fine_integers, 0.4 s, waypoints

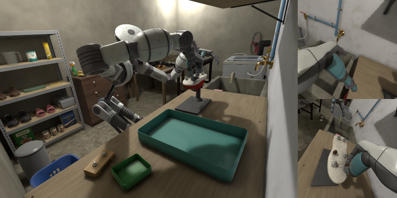R 665 -301 224, 1 0 -100, 69 73 1, 2, tips 21 43 153, 24 75 154, 9 56 79. L 797 208 222, 19 -71 -68, -97 -23 -3, 119, tips 21 13 152, 30 -130 154, 6 -130 154. Camera 648 -1240 467, -27 89 -37, 96 25 -8
66465,-30134,22439,11596,29065,16,232,2113,4290,15267,2378,7534,15423,916,5589,7896,79658,20812,22170,19645,-15684,8860,11900,2135,1349,15194,2992,-12956,15361,577,-13007,15449

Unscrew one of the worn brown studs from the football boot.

66520,-29928,22453,3900,31117,27,14,2171,4450,15229,2385,7451,15367,912,5523,7934,79643,20879,22162,19635,-15679,8864,11900,2133,1348,15194,2992,-12956,15361,577,-13007,15449
